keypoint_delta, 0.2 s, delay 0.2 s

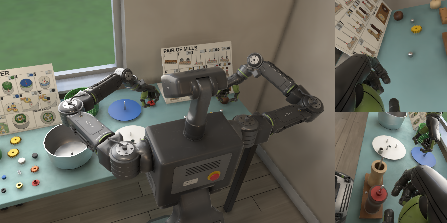R 321 860 1025, 0 96 -29, -100 0 0, 13, tips 17 27 106, 17 67 108, 6 44 74, -10 40 66, -21 40 59. L -17 947 1080, 23 94 -24, -69 -1 -72, 15, tips 17 -26 106, 17 -69 107, 7 -44 74, -10 -40 66, -21 -39 60. Base. Camera 1079, 4 67 74, 100 -6 0

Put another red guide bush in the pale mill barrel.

R499500500496501500505501500t500500500i500500500m500500499l499500500 L489551594513503513500503533t500500500i500500500m500500500r500500500l500500500 B500500500
